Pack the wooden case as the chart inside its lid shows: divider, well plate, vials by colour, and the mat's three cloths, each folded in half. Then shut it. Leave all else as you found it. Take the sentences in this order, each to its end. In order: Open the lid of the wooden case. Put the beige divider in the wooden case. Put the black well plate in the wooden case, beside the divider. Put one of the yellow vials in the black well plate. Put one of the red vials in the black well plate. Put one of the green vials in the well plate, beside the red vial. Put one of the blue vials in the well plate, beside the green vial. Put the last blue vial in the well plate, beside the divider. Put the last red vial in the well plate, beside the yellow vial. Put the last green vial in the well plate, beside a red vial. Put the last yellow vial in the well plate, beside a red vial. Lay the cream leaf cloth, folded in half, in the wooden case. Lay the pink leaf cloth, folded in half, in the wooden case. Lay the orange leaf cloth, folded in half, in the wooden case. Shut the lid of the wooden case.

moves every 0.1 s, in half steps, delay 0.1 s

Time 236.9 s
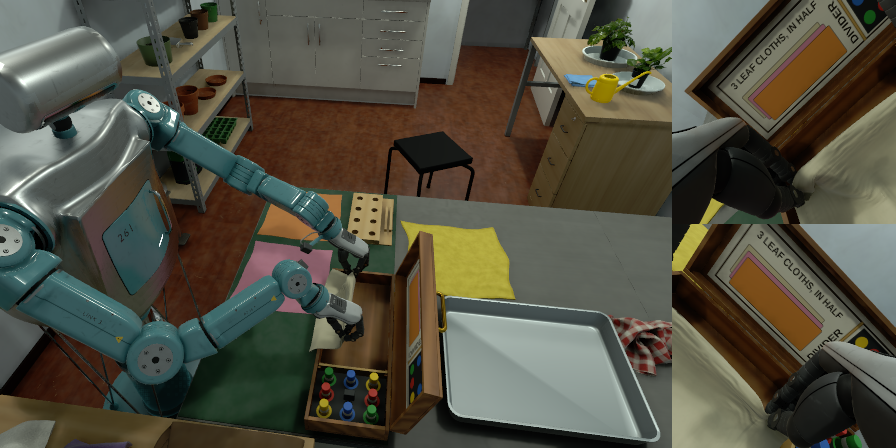C541 R512709396504600499599496488000t513539623i521546624m505550622e425670359 L518709444504600499401504512000t516463625i523451625m505452625e440670499

hold
hold
R500500500
hold
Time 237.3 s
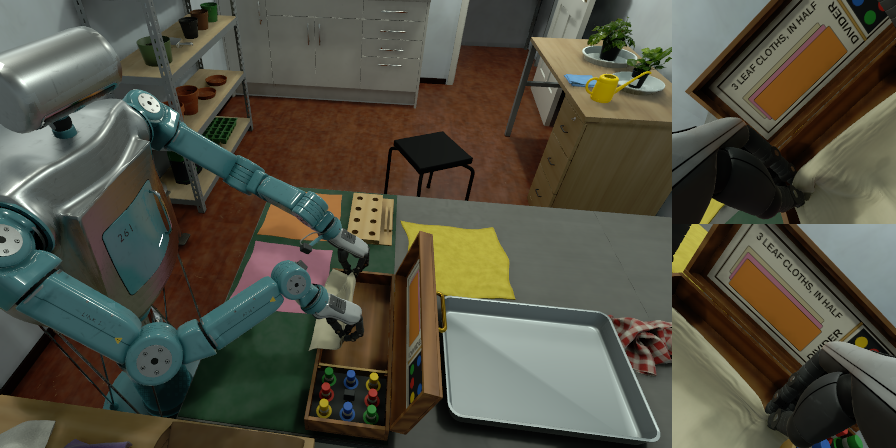C541 R512709396505600500599495488000t513539623i521546624m505550622e424670358 L518709444505600499401505512000t516463625i523451625m505452625e440670499

hold
hold
hold
R506502497 L504502498
R510506497 L510506497
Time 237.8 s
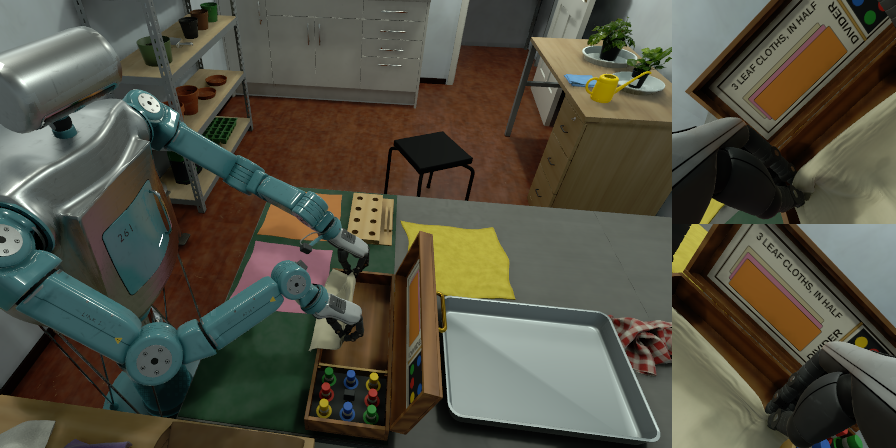C541 R512709396505600500599495488000t513539623i521546624m505550622e424670358 L518709444505600499401505512000t516463625i523451625m505452625e440670499

R515510494498500500500 L513510494500500498500
R517512494 L515512492
R519512494500500498500 L515514494
R517514494 L515516494500500498500
